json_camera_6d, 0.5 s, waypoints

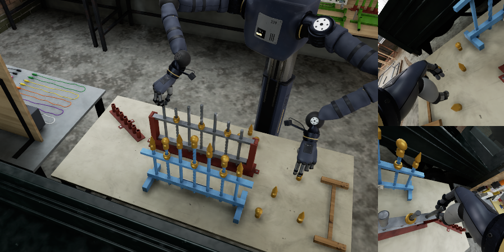R -115 -101 1447, -5 73 68, -82 36 -45, 4, tips 14 36 124, 23 53 125, 6 57 125, -10 43 55, -22 42 51. L 469 181 1371, 1 70 71, 31 -68 66, 40, tips 15 -19 124, 24 -74 125, 6 -74 125, -10 -40 66, -21 -39 59. Base. Camera 1252, -1 -70 -71
{"right": {"position": [-0.115, -0.101, 1.447], "rotation": [0.572, 0.578, -0.582, -0.819, 0.355, -0.451], "gripper": 0.004, "thumb": [0.014, 0.036, 0.124], "index": [0.023, 0.053, 0.125], "middle": [0.006, 0.057, 0.125], "ring": [-0.010, 0.043, 0.055], "little": [-0.022, 0.042, 0.051]}, "left": {"position": [0.469, 0.181, 1.371], "rotation": [-0.950, -0.216, 0.226, 0.312, -0.681, 0.662], "gripper": 0.040, "thumb": [0.015, -0.019, 0.124], "index": [0.024, -0.074, 0.125], "middle": [0.006, -0.074, 0.125], "ring": [-0.010, -0.040, 0.066], "little": [-0.021, -0.039, 0.059]}, "base": [0.000, 0.000, 0.000]}

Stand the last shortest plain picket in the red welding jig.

{"right": {"position": [-0.114, -0.068, 1.482], "rotation": [0.571, 0.578, -0.582, -0.819, 0.353, -0.453], "gripper": 0.000, "thumb": [0.016, 0.049, 0.120], "index": [0.022, 0.048, 0.123], "middle": [0.006, 0.048, 0.121], "ring": [-0.010, 0.043, 0.056], "little": [-0.021, 0.041, 0.051]}, "left": {"position": [0.470, 0.181, 1.372], "rotation": [-0.950, -0.216, 0.226, 0.312, -0.681, 0.662], "gripper": 0.040, "thumb": [0.015, -0.019, 0.124], "index": [0.024, -0.074, 0.125], "middle": [0.006, -0.074, 0.125], "ring": [-0.010, -0.040, 0.066], "little": [-0.021, -0.039, 0.059]}, "base": [0.000, 0.000, 0.000]}
